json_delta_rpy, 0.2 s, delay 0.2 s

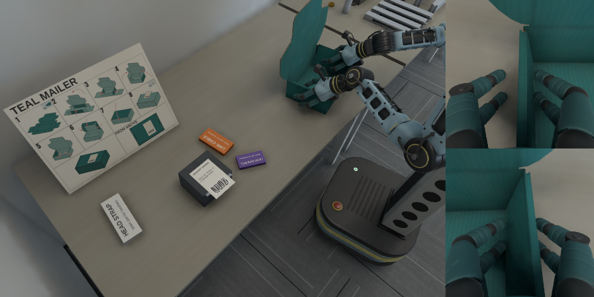R 436 -136 788, 71 -6 -70, -6 -100 3, 37, tips 18 -27 131, 19 27 131, -19 26 130, -19 -28 131. L 442 106 793, 70 1 -71, 0 -100 -2, 37, tips 19 27 131, 19 -26 131, -19 -26 131, -19 28 131. Base. Camera 221 946 1619, 33 -48 -81, -83 -56 -1

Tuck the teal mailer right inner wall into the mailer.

{"right": {"position": {"x": -10.0, "y": -2.5, "z": 35.7}, "rotation": {"roll": 1.0, "pitch": 0.7, "yaw": 1.4}, "grip": 0.35, "thumb": {"thumb_x": 0.0, "thumb_y": -1.2, "thumb_z": -0.2}, "index": {"index_x": 0.0, "index_y": 0.9, "index_z": 0.1}, "middle": {"middle_x": 0.0, "middle_y": 1.5, "middle_z": 1.1}}, "left": {"position": {"x": -9.4, "y": 5.1, "z": 32.3}, "rotation": {"roll": -1.0, "pitch": 0.8, "yaw": -1.3}, "grip": 0.36, "thumb": {"thumb_x": 0.0, "thumb_y": 1.3, "thumb_z": 0.0}, "index": {"index_x": 0.0, "index_y": -2.6, "index_z": 0.3}, "middle": {"middle_x": 0.0, "middle_y": -1.8, "middle_z": 0.0}}}
